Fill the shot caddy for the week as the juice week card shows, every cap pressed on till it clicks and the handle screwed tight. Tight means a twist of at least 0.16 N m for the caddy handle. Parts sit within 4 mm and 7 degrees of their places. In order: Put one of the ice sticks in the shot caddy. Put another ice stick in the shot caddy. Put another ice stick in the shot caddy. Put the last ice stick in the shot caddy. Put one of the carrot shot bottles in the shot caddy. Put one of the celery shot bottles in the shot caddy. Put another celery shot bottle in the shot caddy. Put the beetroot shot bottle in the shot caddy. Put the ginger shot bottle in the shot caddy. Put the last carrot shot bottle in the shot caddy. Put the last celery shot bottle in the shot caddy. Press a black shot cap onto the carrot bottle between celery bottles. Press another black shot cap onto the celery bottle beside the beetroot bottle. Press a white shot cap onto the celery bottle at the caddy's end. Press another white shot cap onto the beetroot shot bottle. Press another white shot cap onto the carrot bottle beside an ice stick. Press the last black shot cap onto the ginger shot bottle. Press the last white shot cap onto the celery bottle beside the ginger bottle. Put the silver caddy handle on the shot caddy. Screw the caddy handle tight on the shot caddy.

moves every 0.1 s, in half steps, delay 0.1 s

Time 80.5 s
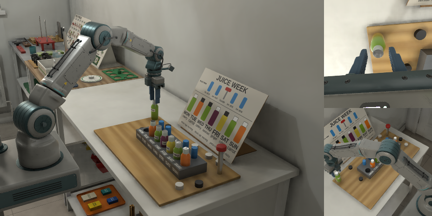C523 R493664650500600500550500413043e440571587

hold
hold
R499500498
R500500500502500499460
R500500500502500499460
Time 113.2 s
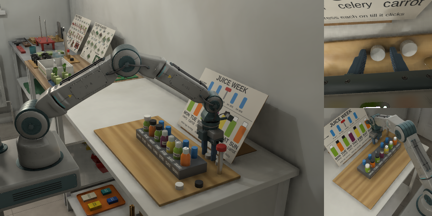C523 R548685558500600501550501413047e471583546

hold
R500500500500500500460
R500500500500500500460
R500500500500500500467
hold
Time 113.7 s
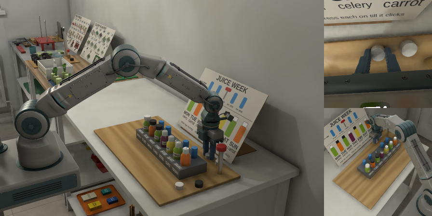C523 R548685558500600501550501413028e471583546

R500496500
R496476502
R492452501
R475430502
R457422506
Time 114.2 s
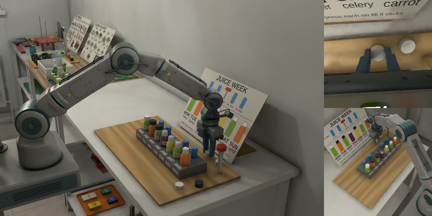C523 R547680558500600501550501413028e469580546

R437420510
R424428511499502503500
R416436512
R414442513
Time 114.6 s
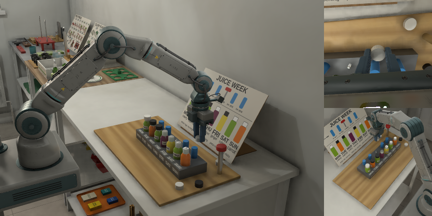C523 R536665560501600501550500413028e457566546

R408446514
R406454514
R408468514
R414484513501500502500
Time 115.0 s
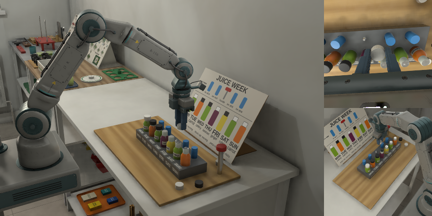C523 R515653563500600500549500413028e437550545

R439504509
R467520505
R490518502
hold
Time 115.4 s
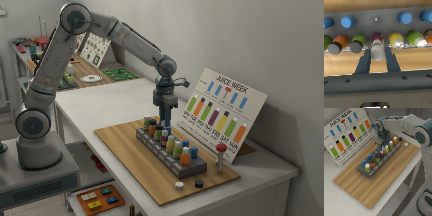C523 R504653564500600500549500413028e431547545

R498500501
R500500500
R500502500
R503510501
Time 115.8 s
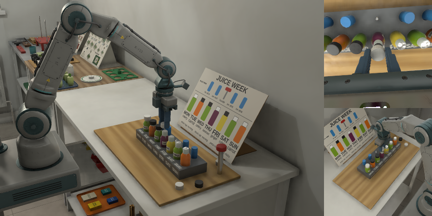C523 R504654564500600500549500413028e432547545

R503520501
R503520501
R503516501
R500512500
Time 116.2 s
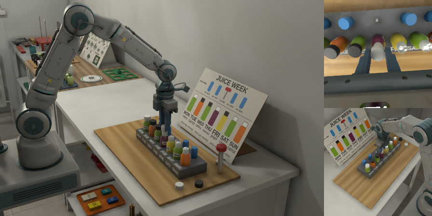C523 R504658565500600500549500413028e434549546

R500512500
R500512500
R500514500
R500516500
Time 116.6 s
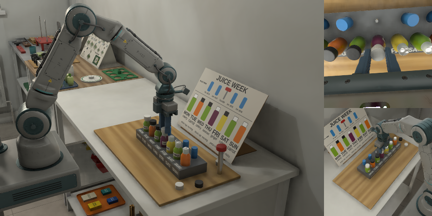C523 R504660565500600500549500413028e435549546

R500514500
hold
hold
R500512500
R500516500
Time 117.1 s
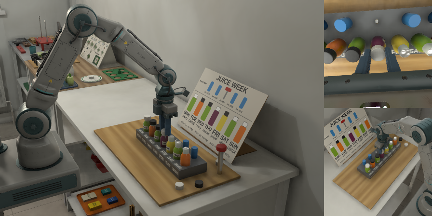C523 R504662565500600500549500413028e436550546

R500520500
R500524500
hold
hold
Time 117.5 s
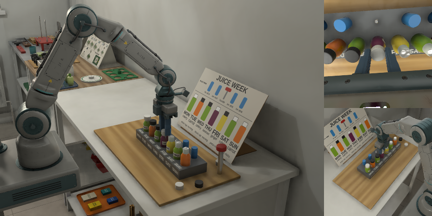C523 R504662565500600500549500413028e436550546

R500514500
R500506500
R500504500
hold
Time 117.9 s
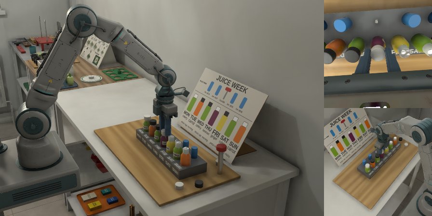C523 R504662565500600500549500413028e436550546

hold
R498504501500500500516
hold
R500502500
hold
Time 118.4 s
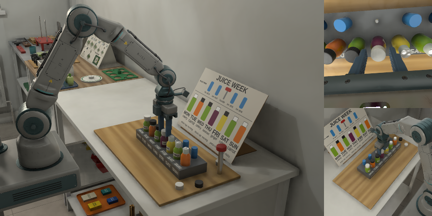C523 R504662565500600500549500413044e436550546

R501488497
R501472493
R505462472
R510464443500498500500
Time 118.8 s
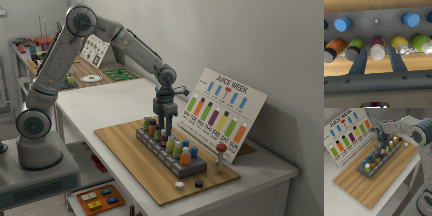C523 R505660564500600500549500413044e435549546

R517478419
R520490404500496500500
R521502397500494500500
R520512395500494500500
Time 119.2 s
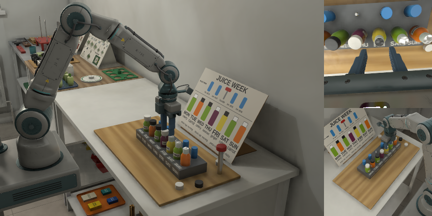C523 R508655547500600501551500414044e434548538

R521520397500494500500
R522524399500494500500
R521530402498494501500
R519538403498494501500
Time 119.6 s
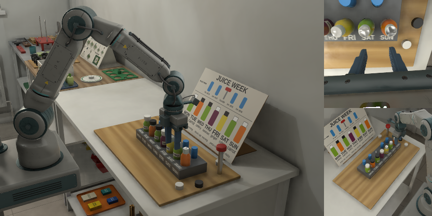C523 R512658528500600501554501416044e438550533

R517550412
R514562426
R511564450
R507554475
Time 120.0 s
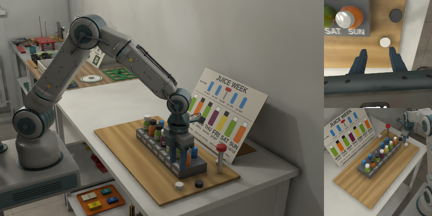C523 R516670509499600501557501418044e448558524

R501536493
hold
R500504500
hold
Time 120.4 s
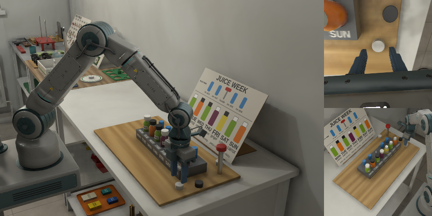C523 R516676507500600501557501418044e451560523

hold
R502510499500498500503
R502520499
R503530501
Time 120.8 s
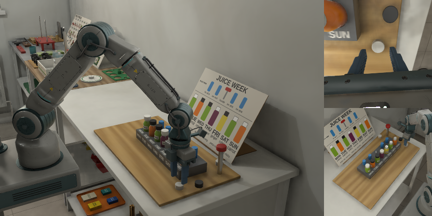C523 R516678507500600501557501418047e452561523

R503534501
R500530500
R500524500
R500512500
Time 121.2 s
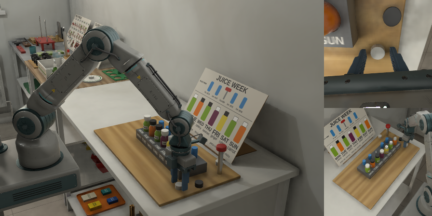C523 R517684507500600501557501418047e455564522

R500504500
hold
hold
R500500500500500500460
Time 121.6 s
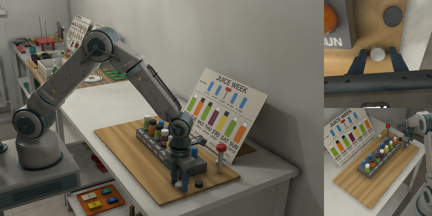C523 R517685507500600501557501418047e455564522

R500500500500500500460
R500500500500500500460
R500500500500500500490
R500496500500500500490
R501478502500500500490
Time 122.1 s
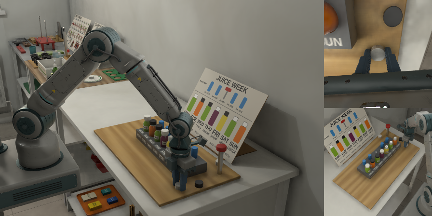C523 R517685507500600501557501418028e455564522

R500454504
R502430514
R504418524
R509414537
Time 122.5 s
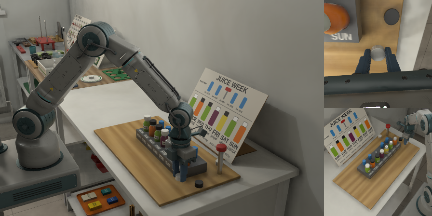C523 R517672510500600501557500418028e449558524

R512416549
R515420559
R514426564
R517444565
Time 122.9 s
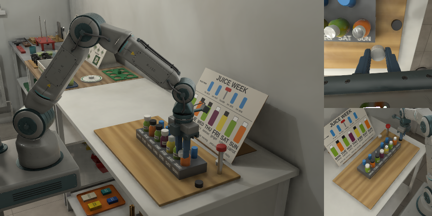C523 R520657519500600500557500418028e444554529

R515466561
R512498543
R506518524
R503520507
